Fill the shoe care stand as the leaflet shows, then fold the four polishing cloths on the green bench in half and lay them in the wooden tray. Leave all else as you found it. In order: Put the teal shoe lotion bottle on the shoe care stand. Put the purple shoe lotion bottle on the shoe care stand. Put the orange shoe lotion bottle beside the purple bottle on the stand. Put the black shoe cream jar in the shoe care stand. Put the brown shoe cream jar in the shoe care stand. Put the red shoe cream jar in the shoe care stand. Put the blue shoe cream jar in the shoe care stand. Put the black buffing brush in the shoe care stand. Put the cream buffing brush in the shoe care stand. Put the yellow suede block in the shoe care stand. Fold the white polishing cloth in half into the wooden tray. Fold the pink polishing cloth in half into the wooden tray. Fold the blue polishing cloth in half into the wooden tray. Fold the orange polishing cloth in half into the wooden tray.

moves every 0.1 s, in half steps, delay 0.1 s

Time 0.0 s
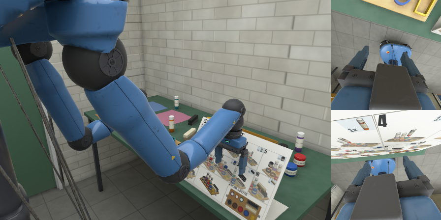C519 R556626451500600500566500425094e500588397 L466632519500600500566500425094e413597464

hold
E510506
E536520
E568538
E595553
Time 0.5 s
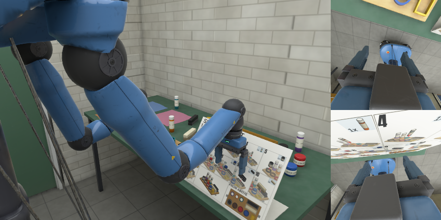C519 R556626451500600500566500425094e500588397 L466632519500600500566500425094e413597464

E605559
E595554
E566537
hold
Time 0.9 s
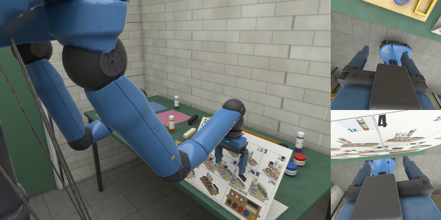C519 R556626451500600500566500425094e500588397 L466632519500600500566500425094e413597464

hold
hold
hold
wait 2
R503492501503500497500 L502498505
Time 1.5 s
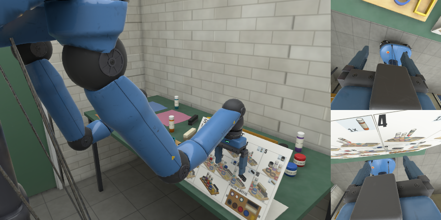C519 R556626451500600500566500425094e500588397 L466632519500600500566500425094e413597464

R506480504506500493500 L505498511502498499500
R510466507508500490500 L508496523503498497500
R513454509511500486500 L513494534505496496495
R517440512516500482500 L522492547508494494500
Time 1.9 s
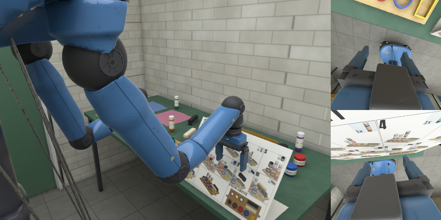C519 R557620452506600505566500425094e499588396 L468631523501600501567500425094e415596467

R522430514521500477500 L526490558509494491491
R524426515521500477500 L529488568509492491500
R524428515521500477500 L531488574509492491487
R529432520521500477500 L533488577511492491500
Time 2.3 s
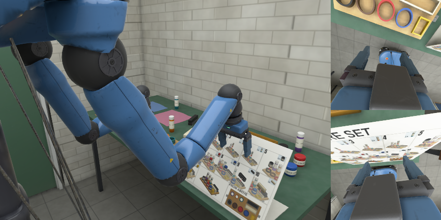C519 R562605455522595520566500425094e499589395 L474629536507599508571501429081e420592475

R535440524519500478493 L534486579513490490497
R546446529511500486500 L533486577513490490500
R555452534505500496486 L533486577511492491496
R563460542500500500500 L533488577511492491500
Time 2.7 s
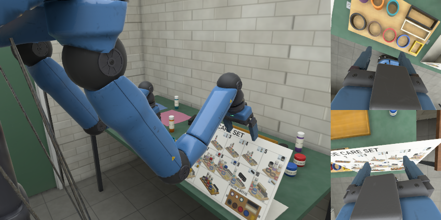C519 R571592461534589530566500425084e504584400 L481627553513598517575501434074e426586484

R567468546498500501495 L533488573510492489500
R566470545 L529488564509492491500
R559474539500500500496 L522490554510494493497
R546478529500500500500 L516492539508496494500
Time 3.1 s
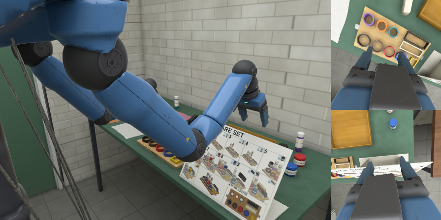C519 R585585470533590529566500425071e516572408 L488624568518595524579501439071e430580492

R534482522 L510492526505496496500
R522488514 L505494515
R512494508 L503498507
L501500502
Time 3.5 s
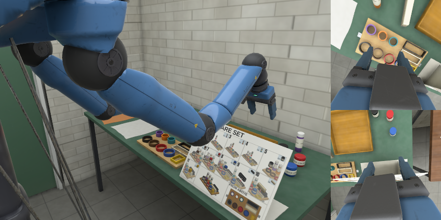C519 R592582475533590529566500425071e520566411 L490623574520594527580500441071e431577494

hold
hold
hold
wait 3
B501501500
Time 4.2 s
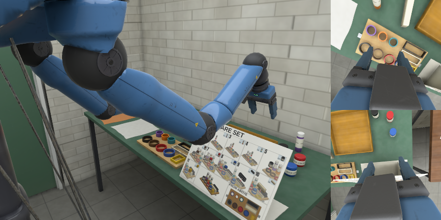C519 R593582475533590529566500425071e520566411 L490623574520594527580500441071e431578494

L499498498 B502505499
B504511497
B506516495
L496504506499500498500 B509521494
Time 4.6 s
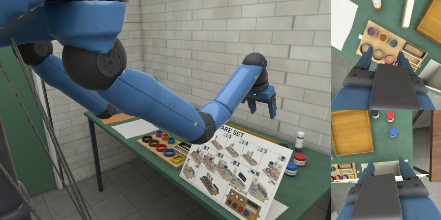C519 R592582477534590529565500424071e518566414 L490623577520594527580501440071e431578498

L498504505 B511527494
L499502503 B513533492
L499500503500500500500 B515537490
L498500501 B517541489
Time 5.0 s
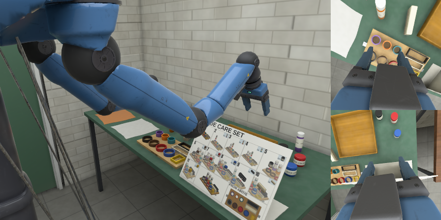C519 R589582487534590528563500423071e514566426 L490623590521594527578500438071e428578512

B518545489
B519549487
B522553486
B523556485
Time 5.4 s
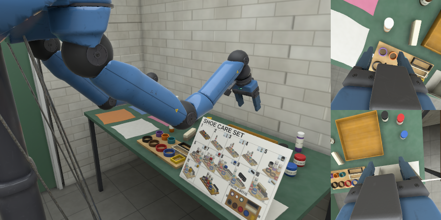C519 R586582500535590527561500420071e509566439 L490623605522594526576500435071e426578527

R500500504 B524559485
B525562484
B527563484
B527565483
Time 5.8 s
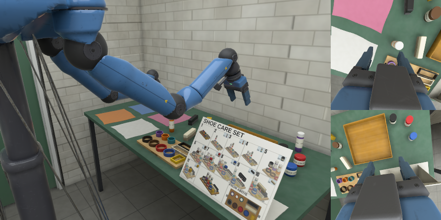C519 R581582522537590525556500417071e501566467 L491623632523594525573500431071e423578560

B527566483
B527567482
B528567482
B528567482
